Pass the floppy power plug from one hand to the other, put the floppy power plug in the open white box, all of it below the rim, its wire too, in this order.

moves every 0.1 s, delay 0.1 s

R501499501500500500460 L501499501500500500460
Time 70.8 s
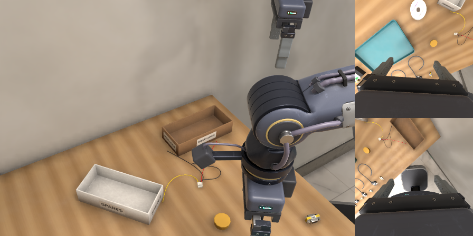C543 R555610424500600500509500600110e623543463 L531634333500600500508500600110e606551333

R499502499499502500460 L501499501500501501460
R496506495498505499460 L500499501501503503460
R491512489497510497460 L499499501502507507500
R486518483496515495460 L498499501502511511460
R482524478494519494460 L498498501503514513460
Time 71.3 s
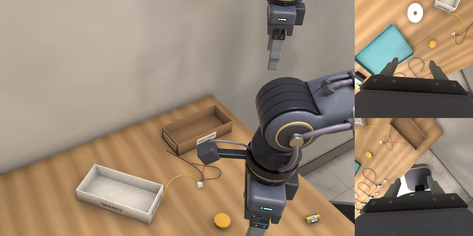C543 R552614420503600497520503598070e619544461 L531634333493600502516499599078e609550332

R478527475493522494462 L498498502504516515460
R477528474492523494500 L498498503504516516470
R476529473492524493500 L498498503504517516500
R476528473492524493500 L498497503504517516500
R475529472492524494500 L498497503504517516500
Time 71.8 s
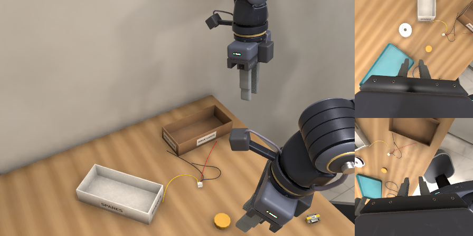C543 R539629406512597480560509580026e603554451 L529634334467593516546501589026e619547328

R476528473492523494500 L498497503504517516500
R476527474492523494500 L498497503504517516500
R475527473492524493500 L499497504504517516500
R475527473492523494500 L500496504503517515500
R476529475492523494500 L500496504503516515500
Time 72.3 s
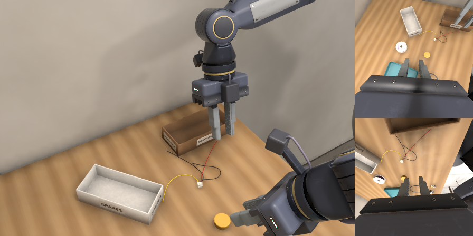C543 R525645390511592462589507544026e589570444 L528633336449578536570513570026e626548322

R479529478492522494500 L500497504503514514500
R484531483493519495500 L501497503503512511500
R490531490495515496500 L501497502502509508500
R495525495496511498500 L500498502501505505500
R499517499498507499500
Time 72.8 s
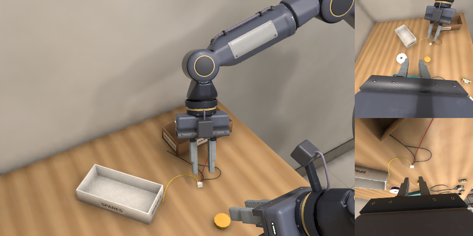C543 R516662380505586449599501510026e581585440 L527632337444565551580525555026e627551316

R501509501499504500500 L501499501
R501503501
R501500501
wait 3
R501498501 L502499501
L503499502
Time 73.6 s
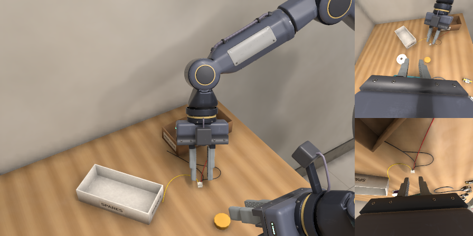C543 R515666380502585447600500505026e581586440 L527632337444565552580526555026e627552315

R502498501
hold
hold
hold
R500500501
R500503501
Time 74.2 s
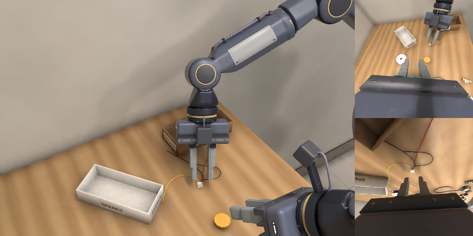C543 R516666380502585447600500505026e581585440 L528632337444565552580526555026e627552315

R500505502
R500505502500501500500
R500504501
R500504501
R500505501500501500500
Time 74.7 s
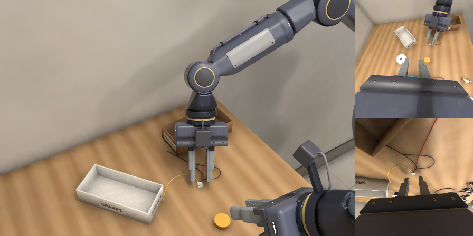C543 R515668381502585447600500504026e580587440 L528632337444565552580526555026e627552315

R501505501
R501505501
R501504501
R501504501
R501504501
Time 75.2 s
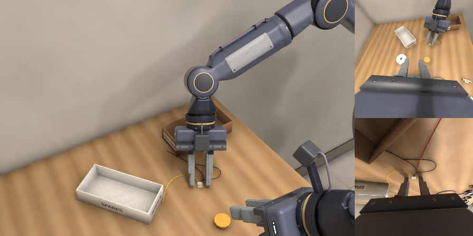C543 R515671381502585447600500503026e579589440 L528632337444565552580526555026e627552315

R501505501
R501506501
R501499501
hold
hold
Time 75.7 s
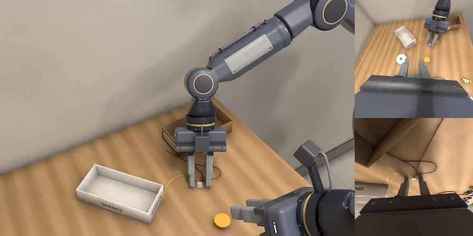C543 R515672381502585447600500503026e579589440 L528632337444565552580526555026e627552315

hold
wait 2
R501499500500500500475
hold
R501499501
hold
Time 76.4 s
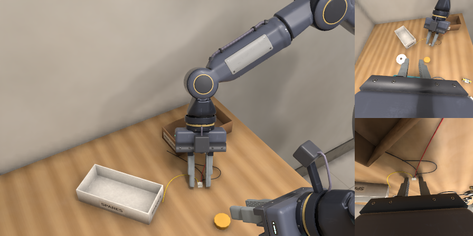C543 R515672381502585447600500503026e579589440 L528632337444565552580526555026e627552315

hold
hold
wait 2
R501493501499499500500 L502497506
R501485501 L504495512
R501475501499498501500 L506492521
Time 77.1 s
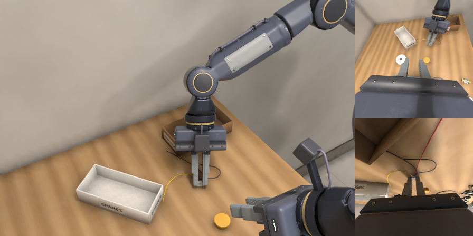C543 R515670381502585447600500504010e579589440 L528631339444565551580526555026e627551316

R502466500499497502500 L508489529
R503460498497494502500 L510487536
R505459497496491502500 L510487538
R507462496494487504500 L507490536
R510466493493483506500 L504495532
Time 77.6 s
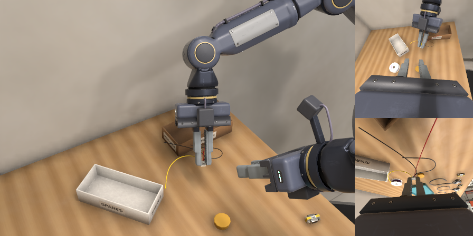C543 R516651380505582443599504515010e582582443 L532626356444565551580526555026e632547322

R512469491492481506500 L498502527
R513471491491480506500 L493508522
R511474493491481506500 L490512516
R511476494492483505500 L489513513
R509482495494487504500 L492510509
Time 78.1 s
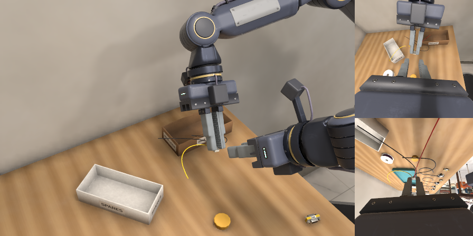C543 R522636375518574435586520547010e582580446 L528629368444565552580525555026e627548322

R506488497496492503500 L495505506
R504495500498496501500 L499501503
L501500502
hold
R501499500
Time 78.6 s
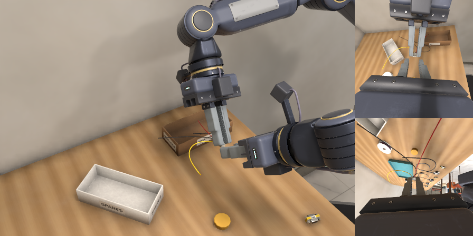C543 R524632374523571434580526555010e581582446 L526632370444565551580526555026e622550320

hold
hold
R501499501
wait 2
L500501502
L498503504
L495505506
L494506508
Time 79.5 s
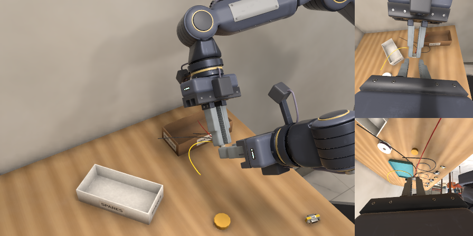C543 R523632374523571434580526555010e581582445 L525633371444565552580526555026e621551320

L496505507
L497502504
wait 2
L501499501
L501500501500500500474
hold
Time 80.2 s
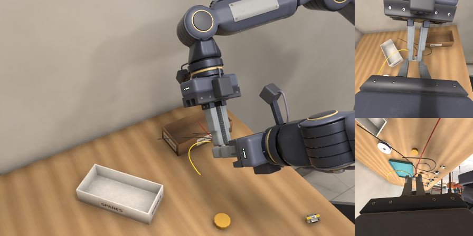C543 R523632374523571434580526555010e581582445 L523635373444565551580526555026e617552320

L501499501
hold
hold
hold
hold
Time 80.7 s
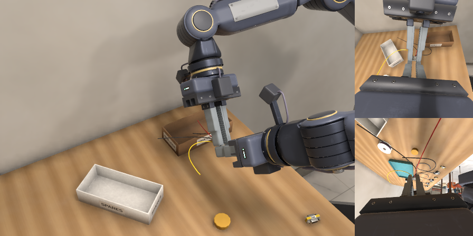C543 R523632374523571434580526555010e581582445 L523635373444565552580525555010e617553320

hold
R501499501500500500516
hold
hold
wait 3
R501498503
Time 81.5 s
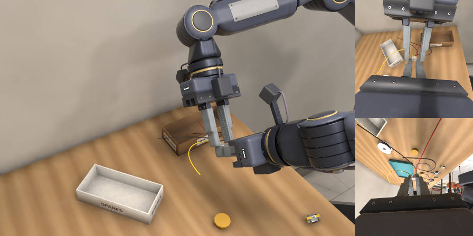C543 R523631374523571434580525555026e581582445 L523635373444565551580525555010e617553320

R500495505
R499490509 L500499501501499500500
R497484514 L497498502504497499500
R497481520501499501500 L492498503508495497500
R499481526502498502500 L486497504513493495500
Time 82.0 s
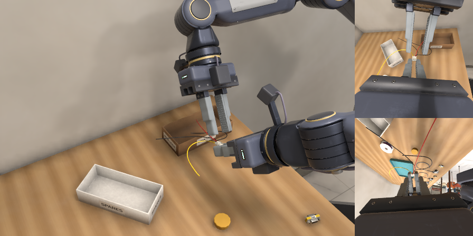C543 R522626378523572434580526555026e581581447 L522635373443563553578522558010e616553319

R504482531503496503540 L481496505518490493500
R509484537505493504500 L478495506521488493500
R513487540507491506540 L477495506522488493500
R515489541508491507540 L477496505522488493500
R516489544508490507540 L476496505523488492500
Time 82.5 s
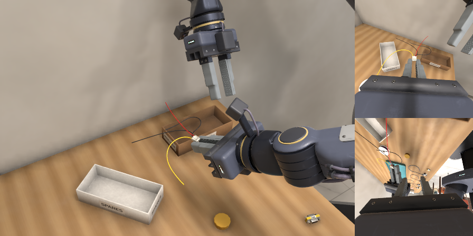C543 R525618397523579443570526566043e585573454 L510633376440550562565487574010e608561314

R515490543508490507540 L476496505522488493500
R515489543509490507540 L476499505522488493500
R516488543509489507531 L476501504523487492500
R515490540508490506500 L477503505522488492500
R513491538507491506500 L476505505522488493500
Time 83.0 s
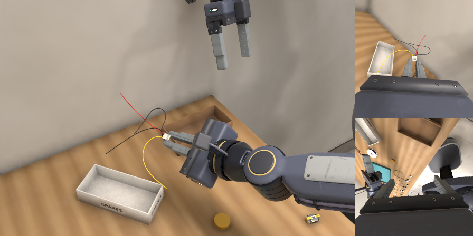C543 R533613421521590461553523582110e596560463 L496633378431533565542446573010e599578305

R510492530506493505500 L476505504522488493500
R508494521505495503500 L476506503522487492500
R505496512503497502500 L477506503521488493500
L479505502519489494500
L484504501516491495500e493571509
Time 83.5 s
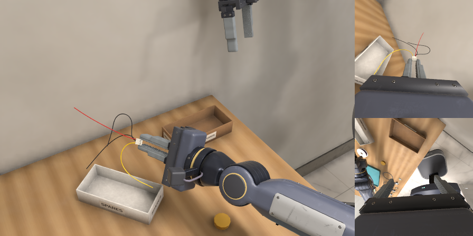C543 R537610432518594470543520588110e603554468 L482637380421518558518416551010e590614297

L489503501511494497500e495548511
L494501501506496498500
hold
hold
hold
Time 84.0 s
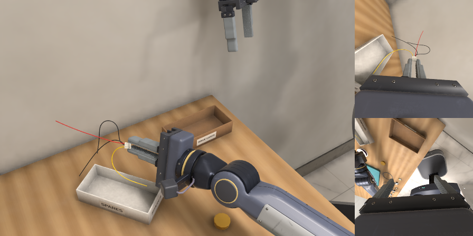C543 R537610432518594471543520588110e603554468 L478638380417514553509408539010e588636301

L501499501
hold
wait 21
L503502501501500499500
L505506501503500498500
L506510501505500496500
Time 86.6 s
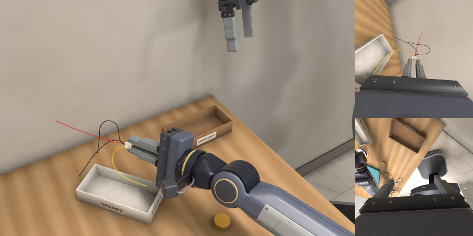C543 R537610432518594471543520588110e603554468 L478639380417514554509408538010e588637301

L507514502506500495500
L508515502507500494500
L508514502507501494500
L509514501505501493500
L510514499503501492500e504496495
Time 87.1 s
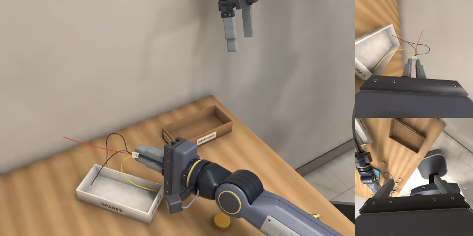C543 R537610432518594471543520588110e603554468 L481646381419516556500404527010e591641300

L511510495499502490500e502474491
L511506489494502488500e501448488
Re498501500 L512503486491502487500e500442491
Re498502499 L512502487490502487500e501457496
L512502487490501486500
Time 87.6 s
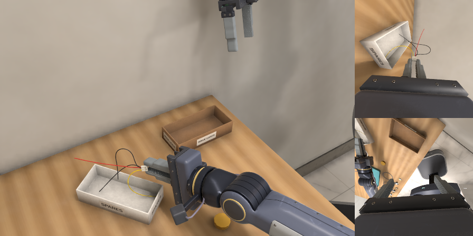C543 R537610432518594471543520588110e603554468 L487652376425534556482407532010e592624295

L511502488489501486500
L508502491487500488500
L504502495485500490500
L502502497483499491500
L502502498483499492500
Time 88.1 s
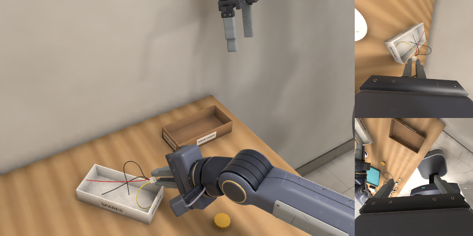C543 R537610432518594471543519588110e603554468 L491653371437562546462423552010e591609297

L502502498483498493500
L501502497483497493500
L501502498483497493500
L500502499483498493500
L497504501483501492500
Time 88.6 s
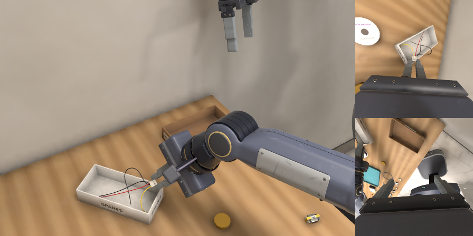C543 R537610432518594471543519588110e603554468 L491655369445580523451447569010e584596309

L495505502484504492500
L493507503484505492500
L493507502484505493500
L493506502484505493500
L493505502485505492500
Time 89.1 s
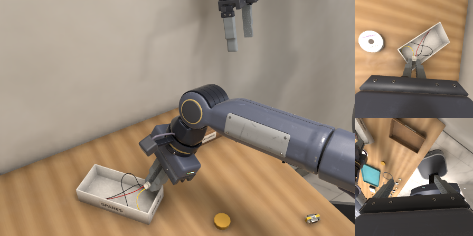C543 R537610432518594471543520588110e603554468 L488659370460591496450481585010e574595325

L495504503488504493500
L497502501492504496500
L499500500
L501500500499501499500
hold
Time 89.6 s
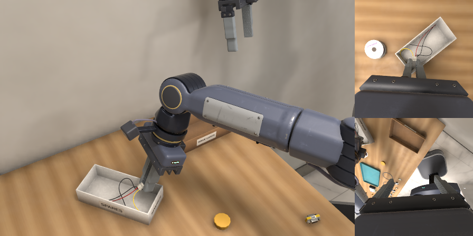C543 R537610432518594471543520588110e603554468 L485661370468593482456503590010e568598337

hold
L500499500500503499500
L500500499499507496500
L500501499498511493500
L500501499498514492500
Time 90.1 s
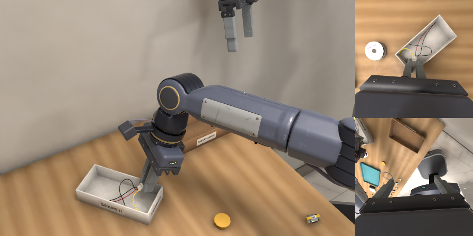C543 R537610432518594471543520588110e603554468 L485661370471594482461505592010e568598338

L500502499499515492500
L501504499500515493500
L502506499500516495500
L503509498501517497500
L504509498501517497500
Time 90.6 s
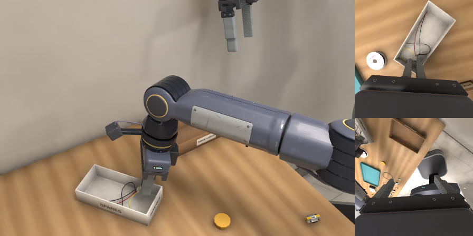C543 R537610432518594471543520588110e603554468 L485663370479597488490510599010e566602340

L504509499501516497500
L503507500502512498500
L502505500501509498500
hold
hold
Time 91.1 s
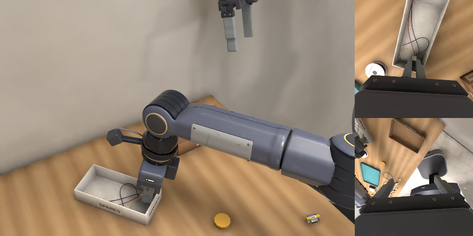C543 R537610432518594471543520588110e603554468 L486668369482598496517508598010e567605336

L501499500500500500500
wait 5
L501499499
hold
hold
hold
L501499500500500500510
L501499500500500500509
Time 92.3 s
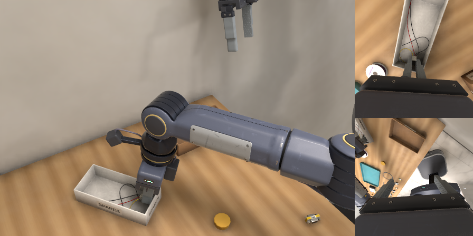C543 R537610432518594471543520588110e603554468 L486668369482598496518508598010e567606336

hold
hold
hold
hold
L501497500
